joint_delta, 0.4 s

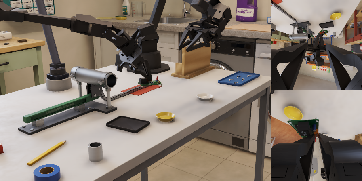R joints 48 36 65 13 41 -20, 472 27 121, 30 56 -77, -87 49 1, 7. L joints 13 29 74 62 85 -103, 492 186 194, -22 -85 -48, 96 -26 1, 41. Camera 1240 -815 422, -67 68 -29, 72 70 -3

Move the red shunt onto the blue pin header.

R488461607307403804496 L496500494496509507525
